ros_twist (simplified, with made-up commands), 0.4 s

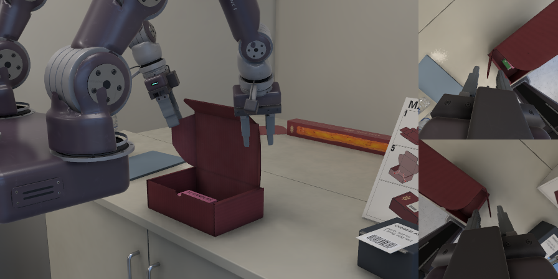R 483 -143 204, 28 22 -94, 74 -67 7, 40. L 477 146 202, 28 -20 -94, -72 -70 -6, 41. Base. Camera -327 -924 486, 63 73 -25, 76 -65 -1

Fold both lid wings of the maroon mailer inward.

right_twist: {linear: {x: 0.065, y: -0.077, z: 0.017}, angular: {x: -0.09, y: -0.09, z: 1.47}}
right_gripper: {position: 0.040}
left_twist: {linear: {x: 0.061, y: 0.080, z: 0.017}, angular: {x: 0.09, y: -0.10, z: -1.46}}
left_gripper: {position: 0.041}
cmd_vel: {linear: {x: 0.000, y: 0.000}, angular: {z: 0.000}}
